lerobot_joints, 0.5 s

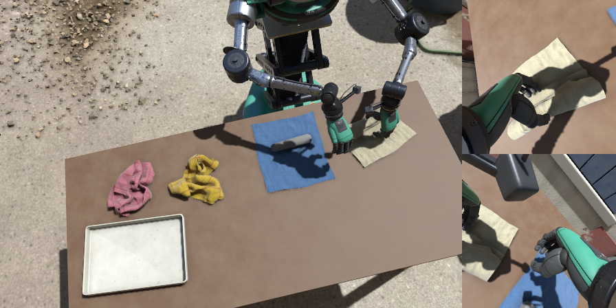R joints 85 25 -79 85 51 -68 48, 616 -16 905, -1 0 -100, 97 25 -1, 24, tips 15 27 124, 21 66 125, 4 66 125, -13 67 122, -27 69 109. L joints 64 33 -55 85 53 -96 59, 544 155 838, -44 -16 -88, -83 -29 47, 58, tips 15 -12 124, 21 -81 125, 4 -88 126, -12 -82 121, -28 -84 109. Torso joints 227. Base. Camera 1146 -445 2154, -42 3 -91, 21 97 -7
{"right_j1.pos": 84.9, "right_j2.pos": 25.1, "right_j3.pos": -79.1, "right_j4.pos": 84.9, "right_j5.pos": 50.9, "right_j6.pos": -68.0, "right_j7.pos": 48.1, "right_grip.pos": 25, "right_thumb_x.pos": 15.1, "right_thumb_y.pos": 27.3, "right_thumb_z.pos": 124.2, "right_index_x.pos": 20.8, "right_index_y.pos": 66.2, "right_index_z.pos": 125.0, "right_middle_x.pos": 3.9, "right_middle_y.pos": 66.1, "right_middle_z.pos": 125.5, "right_ring_x.pos": -12.6, "right_ring_y.pos": 66.5, "right_ring_z.pos": 121.9, "right_little_x.pos": -27.2, "right_little_y.pos": 69.2, "right_little_z.pos": 109.5, "left_j1.pos": 64.4, "left_j2.pos": 33.4, "left_j3.pos": -55.2, "left_j4.pos": 85.3, "left_j5.pos": 53.1, "left_j6.pos": -95.7, "left_j7.pos": 58.6, "left_grip.pos": 60, "left_thumb_x.pos": 15.1, "left_thumb_y.pos": -11.8, "left_thumb_z.pos": 124.4, "left_index_x.pos": 21.0, "left_index_y.pos": -81.3, "left_index_z.pos": 125.3, "left_middle_x.pos": 3.8, "left_middle_y.pos": -87.9, "left_middle_z.pos": 126.0, "left_ring_x.pos": -12.1, "left_ring_y.pos": -82.3, "left_ring_z.pos": 121.3, "left_little_x.pos": -27.6, "left_little_y.pos": -84.2, "left_little_z.pos": 109.3, "t1.pos": 226.7, "forward.pos": 0.0, "left.pos": 0.0, "turn_left.pos": 0.0}

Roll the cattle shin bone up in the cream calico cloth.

{"right_j1.pos": 84.9, "right_j2.pos": 25.1, "right_j3.pos": -79.2, "right_j4.pos": 84.8, "right_j5.pos": 50.8, "right_j6.pos": -67.9, "right_j7.pos": 48.1, "right_grip.pos": 25, "right_thumb_x.pos": 15.0, "right_thumb_y.pos": 26.6, "right_thumb_z.pos": 124.4, "right_index_x.pos": 20.7, "right_index_y.pos": 67.0, "right_index_z.pos": 124.9, "right_middle_x.pos": 3.7, "right_middle_y.pos": 66.9, "right_middle_z.pos": 125.6, "right_ring_x.pos": -12.6, "right_ring_y.pos": 66.6, "right_ring_z.pos": 121.9, "right_little_x.pos": -27.7, "right_little_y.pos": 68.5, "right_little_z.pos": 109.8, "left_j1.pos": 61.3, "left_j2.pos": 39.7, "left_j3.pos": -60.5, "left_j4.pos": 101.8, "left_j5.pos": 37.5, "left_j6.pos": -90.0, "left_j7.pos": 70.3, "left_grip.pos": 57, "left_thumb_x.pos": 15.5, "left_thumb_y.pos": -12.2, "left_thumb_z.pos": 124.1, "left_index_x.pos": 21.0, "left_index_y.pos": -82.0, "left_index_z.pos": 126.0, "left_middle_x.pos": 3.8, "left_middle_y.pos": -81.2, "left_middle_z.pos": 125.1, "left_ring_x.pos": -12.1, "left_ring_y.pos": -82.4, "left_ring_z.pos": 121.3, "left_little_x.pos": -27.3, "left_little_y.pos": -84.3, "left_little_z.pos": 109.4, "t1.pos": 227.1, "forward.pos": -0.1, "left.pos": 0.0, "turn_left.pos": 0.0}
